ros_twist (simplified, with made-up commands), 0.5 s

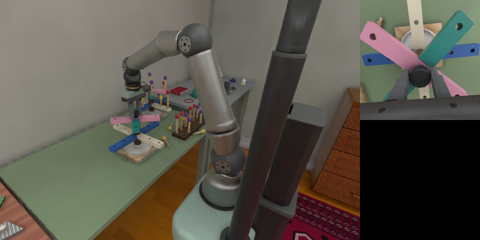R 525 -55 218, 0 0 -100, 1 100 0, 34. Base. Camera -98 526 618, 48 -75 -46, -83 -55 4

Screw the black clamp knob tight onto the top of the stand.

twist: {linear: {x: 0.000, y: 0.000, z: 0.000}, angular: {x: 0.00, y: 0.00, z: -0.01}}
gripper: {position: 0.045}
cmd_vel: {linear: {x: 0.000, y: 0.000}, angular: {z: 0.000}}
